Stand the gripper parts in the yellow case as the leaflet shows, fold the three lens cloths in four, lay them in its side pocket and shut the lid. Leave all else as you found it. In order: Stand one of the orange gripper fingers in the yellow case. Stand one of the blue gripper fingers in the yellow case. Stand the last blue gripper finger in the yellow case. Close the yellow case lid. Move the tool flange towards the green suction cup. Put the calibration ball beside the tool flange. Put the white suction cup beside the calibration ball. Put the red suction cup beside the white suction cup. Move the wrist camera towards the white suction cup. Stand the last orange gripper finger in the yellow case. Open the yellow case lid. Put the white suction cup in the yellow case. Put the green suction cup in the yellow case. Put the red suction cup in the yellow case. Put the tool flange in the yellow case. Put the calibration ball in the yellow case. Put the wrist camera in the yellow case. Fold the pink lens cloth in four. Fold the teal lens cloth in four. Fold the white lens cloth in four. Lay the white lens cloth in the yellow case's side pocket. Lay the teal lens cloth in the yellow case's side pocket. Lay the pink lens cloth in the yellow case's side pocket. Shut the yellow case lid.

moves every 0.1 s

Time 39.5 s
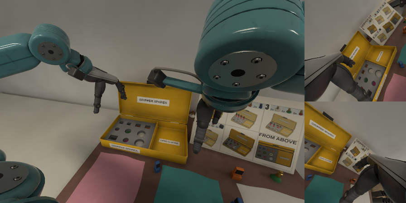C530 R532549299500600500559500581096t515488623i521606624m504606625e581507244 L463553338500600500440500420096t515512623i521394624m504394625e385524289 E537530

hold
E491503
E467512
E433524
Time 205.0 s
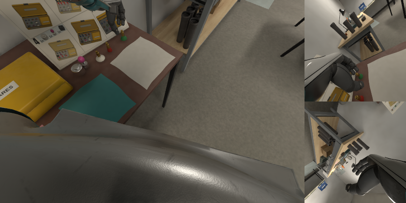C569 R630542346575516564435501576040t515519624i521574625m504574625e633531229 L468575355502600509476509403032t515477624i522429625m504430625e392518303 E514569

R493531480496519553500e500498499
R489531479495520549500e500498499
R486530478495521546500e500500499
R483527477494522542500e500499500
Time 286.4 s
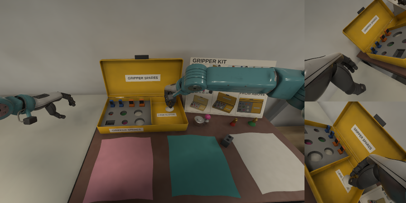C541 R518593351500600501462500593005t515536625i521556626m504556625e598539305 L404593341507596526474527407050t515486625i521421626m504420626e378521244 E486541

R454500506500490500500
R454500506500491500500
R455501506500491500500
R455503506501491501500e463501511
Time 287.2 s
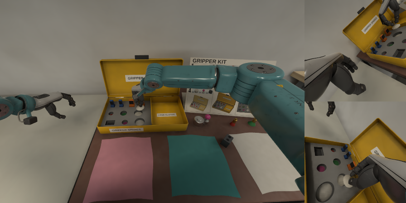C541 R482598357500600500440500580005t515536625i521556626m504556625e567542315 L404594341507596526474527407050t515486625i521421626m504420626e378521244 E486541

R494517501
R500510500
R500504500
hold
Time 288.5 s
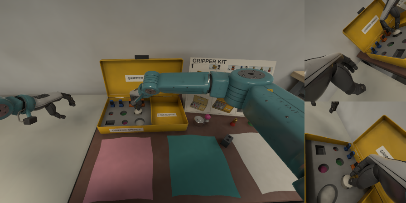C541 R480604357499600502439498580005t515536625i521556626m504556625e565546315 L404593341507596526474527407050t515486625i521421626m504420626e378521244 E486541

R500507500501499502500
R500504500
hold
hold
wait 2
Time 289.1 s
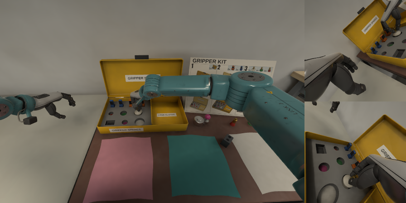C541 R480606357497600503439496579005t515536625i521556626m504556625e566547315 L404593341507596526474527407050t515486625i521421626m504420626e378521244 E486541

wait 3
R500501500
R499502500
R499503500
R500504500
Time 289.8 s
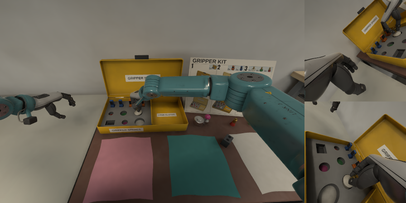C541 R480607357497600503439496579005t515536625i521556626m504556625e566548315 L404593341507596526474527407050t515486625i521421626m504420626e378521244 E486541

R500504500
R500504500
R500504500
R500504500
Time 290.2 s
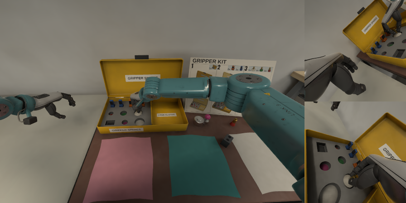C541 R480609357497600503439496579005t515536625i521556626m504556625e566549315 L404593341507596526474527407050t515486625i521421626m504420626e378521244 E486541

R500504500
R500504500
R500504500
R500504500
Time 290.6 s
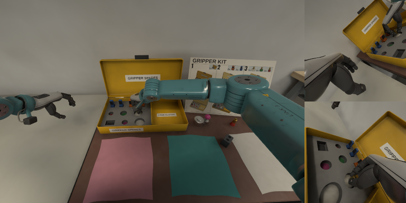C541 R480611357497600503439496579005t515536625i521556626m504556625e565550315 L404593341507596526474527407050t515486625i521421626m504420626e378521244 E486541

R500503500
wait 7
Rt500506498i500495498m500499499
Rt500501500i500499500m500499500
Rt500499500i500501500m500501500
Rt500498500i500501500m500502500
Rt500498500i500502500m500502500
Rt500497500i500503500m500503500
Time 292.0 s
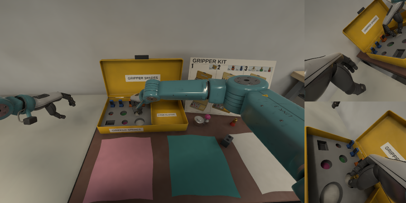C541 R480611357497600503439496579010t515533625i521558626m504559625e565550315 L404593341507596526474527407050t515486625i521421626m504420626e378521244 E486541

Rt500494500i499509499m500507500
Rt500493500i500510499m500508500
Ri500507500
hold
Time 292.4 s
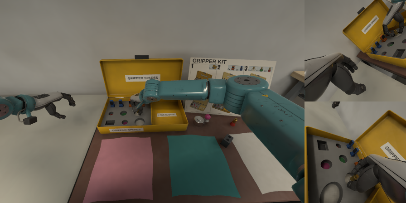C541 R480611357497600503439496579026t515526625i521568626m504567625e565550315 L404593341507596526474527407050t515486625i521421626m504420626e378521244 E486541

hold
Ri500499500
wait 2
R500489500
R502476500500501500500e502484502
R509467499500502500500
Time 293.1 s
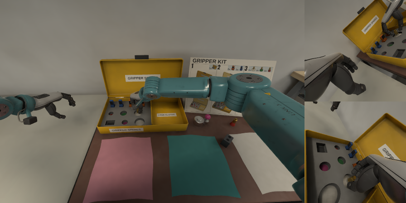C541 R480607357497600503439496579026t515526625i521567626m504567625e566547315 L404593341507596526474527407050t515486625i521421626m504420626e378521244 E486541

R518465498500503500500
R531471497500505500500
R540479495499507499500
R544487495499509499500
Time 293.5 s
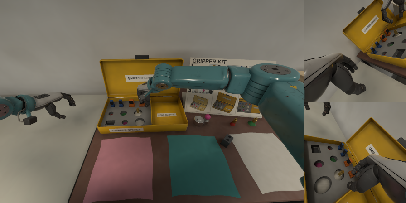C541 R492594356497600503445496583026t515526625i521567626m504567625e578541314 L404593341507596526474527407050t515486625i521421626m504420626e378522244 E486541

R545492495499509500500e537492488
R546496496499510500500
R547498496499510499500
R547500496499510499500
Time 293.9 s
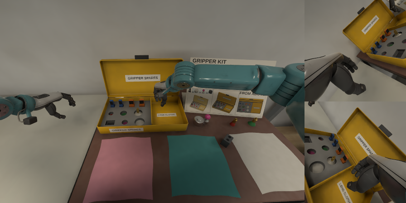C541 R512592354498600503458497591026t515526625i521567626m504567625e593539308 L404593341507596526474527407050t515486625i521421626m504420626e378522244 E486541

R547501496499511500500t501498500i500502500m501502500
R547501496499511500500t501495500i500505500m501505500
R547500496500510499500m500505500e530497477
R546500496500510499500
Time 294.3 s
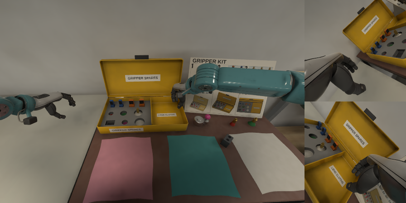C541 R532592353498600503472497596034t515522625i521571626m504571625e608540298 L404594341507596526474527407050t515486625i521421626m504420626e378522244 E486541

R546500496499510499500
R547501496499511499500
R547500496499511500500
R546500495499510500500
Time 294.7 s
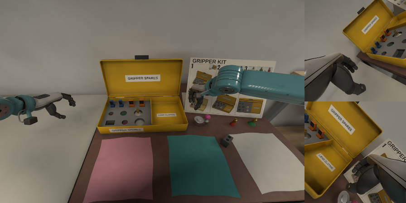C541 R552592351499600502488498599036t515521625i521572626m504573625e619540287 L404594341507596526474527407050t515486625i521421626m504420626e378522244 E486541

R546500496499510499500
R546500496500511499500
R547500496500511500500
R547500496500510500500
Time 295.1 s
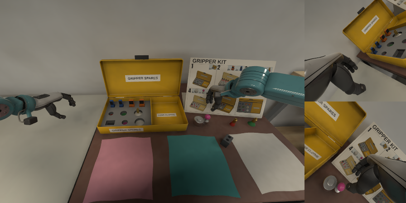C541 R572592349499600502503498600036t515521625i521572626m504573625e627540275 L404594341507596526474527407050t515486625i521421626m504420626e378522244 E486541

R547500496499510499500
R546500496499511499500
R547500496499511500500
R547500496500510500500
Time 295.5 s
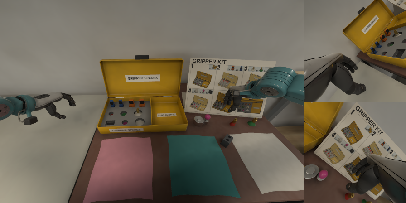C541 R592592348500600501519499598036t515521625i521572626m504573625e631540264 L404594341507596526474527407050t515486625i521421626m504420626e378522244 E486541

R547500496500510499500e506502479
R546502496500510499500e506503481
R546505496499510500500e505502484
R545509497500509500500e504502487
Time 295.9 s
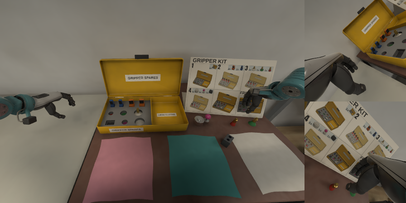C541 R612593346500600500533500594036t515521625i521572626m504573625e634540255 L404593341507596526474527407050t515486625i521421626m504420626e378521243 E486541

R544514497500508500500
R538518497500507499500
R529520498500506499500
R516520499
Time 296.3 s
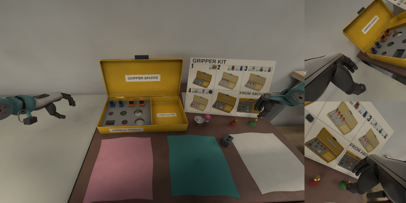C541 R628600345500600500543500590036t515521625i521572626m504573625e634541252 L404594341507596526474527407050t515486625i521421626m504420626e378521244 E486541

R506518499
R501511500
hold
hold
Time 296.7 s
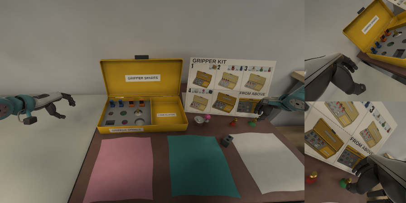C541 R630605345501600500543500590036t515521625i521572626m504573625e634541252 L404593341507596526474527407050t515486625i521421626m504420626e378521244 E486541

hold
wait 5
R500508499
R501517499499500501500
R501521500
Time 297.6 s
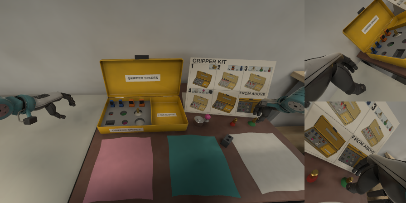C541 R630609345500600500543500590036t515521625i521572626m504573625e634541253 L404593341507596526474527407050t515486625i521421626m504420626e378521244 E486541

R501520500
R500512500
hold
hold
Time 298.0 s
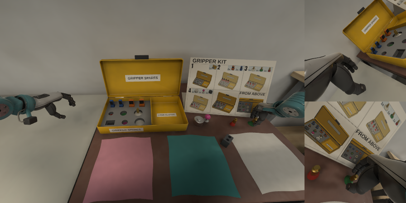C541 R630614345500600499543501590036t515521625i521572626m504573625e634541255 L404593341507596526474527407050t515486625i521421626m504420626e378521244 E486541

hold
Rt500507500i500494500m500495500
hold
Rt500507500i500494500m500495500
Rt500506500i500494500m500495500
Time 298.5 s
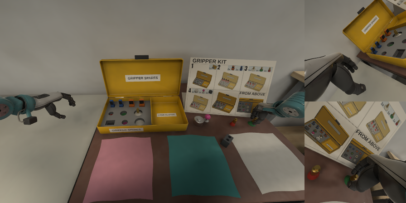C541 R630614345500600499543501590023t516528625i521565626m504567625e634541255 L404593341507596526474527407050t515486625i521421626m504420626e378521244 E486541

Rt500505500i500494500m500495500
Rt500505500i500494500m500495500
Rt500505500i500494500m500495500
Rt499505500i500494500m500495500
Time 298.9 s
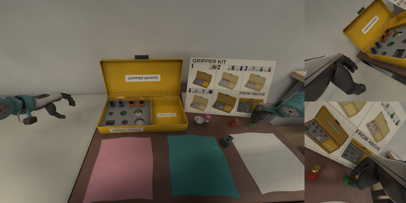C541 R630614345500600499543501590010t516534625i521558626m504561625e634541255 L404593341507596526474527407050t515486625i521421626m504420626e378521244 E486541

Rt499506500i500493500m500495500
Rt500500499i500499499m500495500
Rt500505498i500496498m500499499
Rt501509497i499494498m500499499
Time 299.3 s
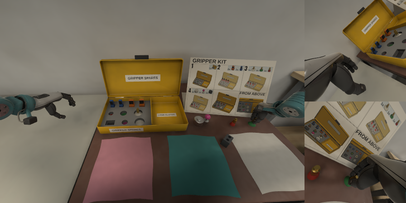C541 R630614345500600499543501590007t515535625i522556626m504558625e634541255 L404593341507596526474527407050t515486625i521421626m504420626e378521244 E486541

Rt501510497i499494498
hold
Rt501508498m501498499
hold
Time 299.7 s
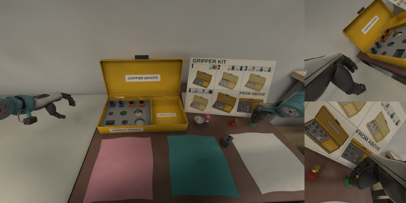C541 R630614345500600499543501590006t515536624i521556626m504558625e634541255 L404593341507596526474527407050t515486625i521421626m504420626e378521244 E486541

hold
hold
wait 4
R500489500
R499476500
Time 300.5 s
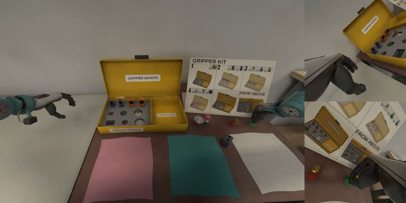C541 R630612345500600499543501590006t515536625i521556626m505558625e634541254 L404593341507596526474527407050t515486625i521421626m504420626e378521244 E486541

R492467500500498500500
R482465501500496500500
R470471503500494500500
R461479504500493500500t501508498m500497499
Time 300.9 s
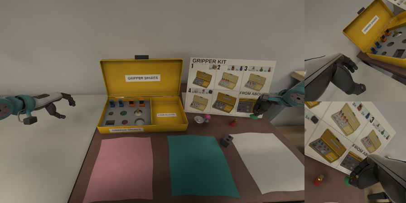C541 R623599345500600500538500592006t515536625i521556626m505558625e634540253 L404593341507596526474527407050t515486625i521421626m504420626e378521244 E486541

R456483504500492500500
R456485503500492500500
R455489503500492500500
R454493503500491500500
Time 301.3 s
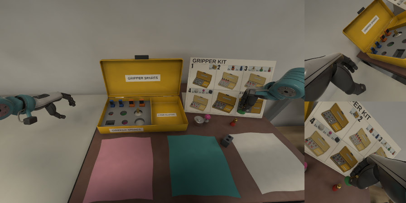C541 R604593346500600500527500596005t515536625i521556626m504558625e633540258 L404593341507596526474527407050t515486625i521421626m504420626e378521244 E486541

R454497503499491500500t501509497i500494498
R454499503499491501500m500497498
R453500503500491501500i500493498
R453500503500491501500t501509497
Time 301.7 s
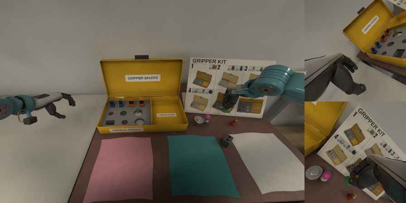C541 R584592347500600500514500599005t515537624i522555626m504558625e630540268 L404593341507596526474527407050t515486625i521421626m504420626e378521244 E486541

R453500504500492500500e488498529
R453500504500492500500e485496530
R454499503500491500500e482497530
R454500503500491500500e482498529
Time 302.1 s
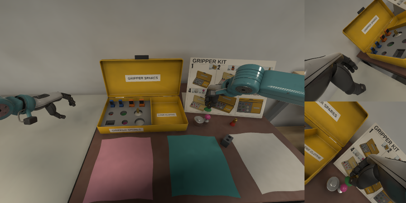C541 R564592349500600499502501600004t515537624i522555626m504558625e623540281 L404594341507596526474527407050t515486625i521421626m504420626e378522244 E486541

R453500503500491501500e478498530
R453500503500491501500e478498528
R453500503500491500500
R454500503500491500500
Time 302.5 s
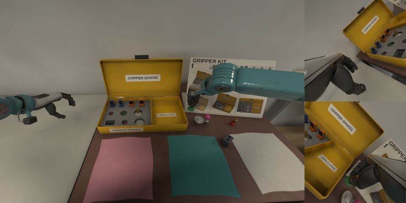C541 R544592350500600499488501599004t515537624i522555626m504558625e613538294 L404593341507596526474527407050t515486625i521421626m504420626e378521244 E486541

R454500504500491501500
R454500503500491501500
R453500503501492500500
R453499503501492500500e464497522
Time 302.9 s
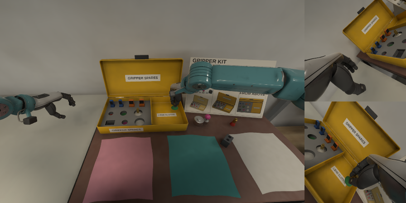C541 R524592351500600499476501597004t515537624i522555626m504558625e600539304 L404593341507596526474527407050t515486625i521421626m504420626e378521244 E486541

R453500503500491500500e465496519
R454499503500491501500
R454500503500491501500
R454500503501491500500t502509498
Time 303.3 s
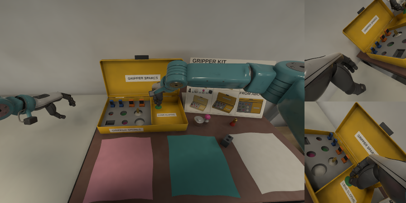C541 R504592353500600499463501593004t515537624i522555626m504558625e584539312 L404594341507596526474527407050t515486625i521421626m504420626e378522244 E486541

R453500503501491500500
R453500503500491500500e460499509
R454501503500492501500e460499507
R454503504501492501500e460502504
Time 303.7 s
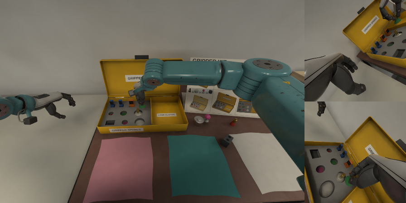C541 R484592354500600499452501588004t516537625i522555626m504558625e567539315 L404593341507596526474527407050t515486625i521421626m504420626e378521244 E486541

R455508504501491500500
R456511505500492500500
R461515505500493501500
R468517504501494501500
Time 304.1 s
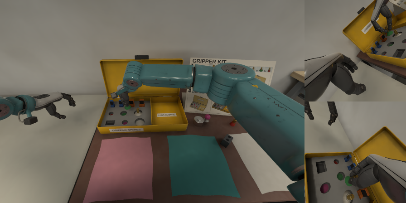C541 R465597356501600499442501581004t516537625i522555626m504558625e550543315 L404594341507596526474527407050t515486625i521421626m504420626e378522244 E486541

R482517503
R493516501
R499511501t502508497i499495498m500497499
R501505500500499500500t502506498m500498499
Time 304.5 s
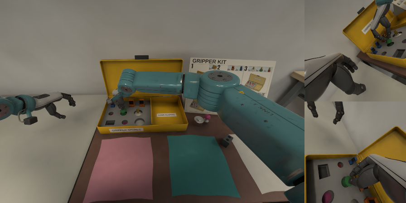C541 R460603356500600500439500579004t516537625i522555626m504558625e544547314 L404594341507596526474527407050t515486625i521421626m504420626e378522244 E486541

hold
R500499500i499495498
hold
hold
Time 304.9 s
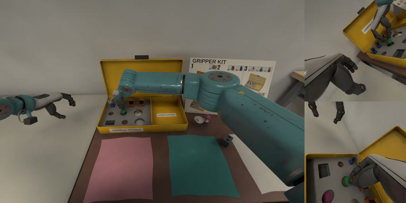C541 R460603356500600500439500579005t516537625i521555626m504558625e545547314 L404594341507596526474527407050t515486625i521421626m504420626e378522244 E486541

hold
hold
hold
R500503500500500501500
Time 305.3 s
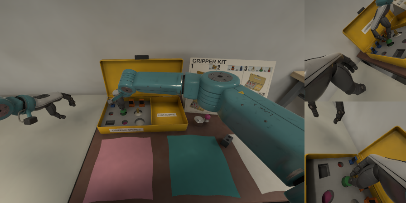C541 R460603356500600500439500579005t516537625i521555626m504558625e545547314 L404594341507596526474527407050t515486625i521421626m504420626e378522244 E486541

R500506500
R500508500500500502500
R499507500t500507498
R500504499499501501500
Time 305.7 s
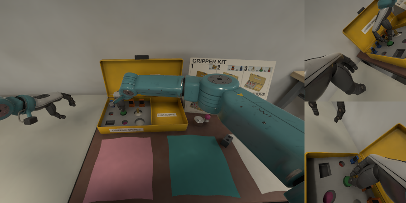C541 R460606356498600500439499579005t516537625i521555626m504558625e545549314 L404594341507596526474527407050t515486625i521421626m504420626e378522244 E486541

hold
R500500500500500500500
hold
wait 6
R500501500
